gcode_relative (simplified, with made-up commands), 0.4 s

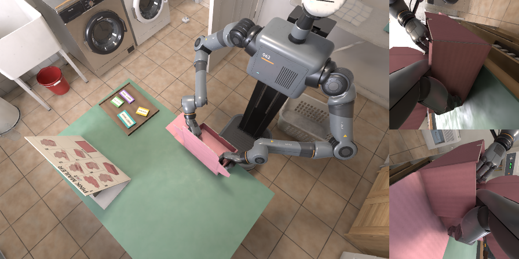R 501 -205 23, 64 -6 -77, 10 99 1, 0, tips 14 37 123, 24 51 125, 6 53 124, -13 53 121. L 518 34 31, 68 -4 -74, 8 100 1, 7, tips 17 -38 123, 25 -61 123, 6 -61 123, -14 -61 121. Base. Camera 834 98 1124, -33 -26 -91, -61 79 -1

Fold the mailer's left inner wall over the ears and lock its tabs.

T1 G91 G1 X-0.2 Y0.5 Z3.3 A0.2 B2.7 C-0.3 S0.0
T2 G91 G1 X2.5 Y2.4 Z17.2 A-0.3 B-2.4 C0.0 S0.0
M100 (base) -0.1 0.0 -0.1
